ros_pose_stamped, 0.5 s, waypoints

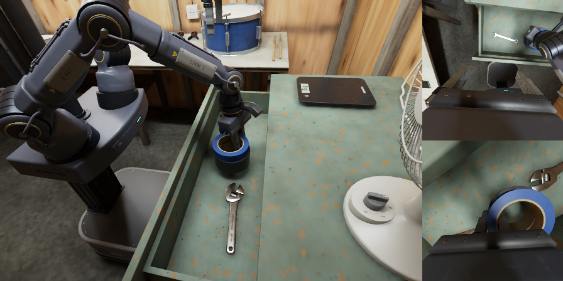R 577 -7 69, 16 -7 -98, -42 -91 0, 20. L 475 196 378, 0 0 -100, 0 -100 0, 110. Camera 650 -550 581, -22 71 -67, 97 22 -9
right_pose: {position: {x: 0.5775, y: -0.0071, z: 0.0685}, orientation: {x: 0.972, y: -0.217, z: 0.085, w: 0.018}}
right_gripper: {position: 0.0205}
left_pose: {position: {x: 0.4754, y: 0.1957, z: 0.3783}, orientation: {x: 1.000, y: 0.000, z: -0.001, w: 0.000}}
left_gripper: {position: 0.1100}

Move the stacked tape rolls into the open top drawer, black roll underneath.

right_pose: {position: {x: 0.5775, y: -0.0078, z: 0.0352}, orientation: {x: 0.972, y: -0.217, z: 0.085, w: 0.018}}
right_gripper: {position: 0.0525}
left_pose: {position: {x: 0.4755, y: 0.1957, z: 0.3782}, orientation: {x: 1.000, y: 0.000, z: 0.000, w: 0.000}}
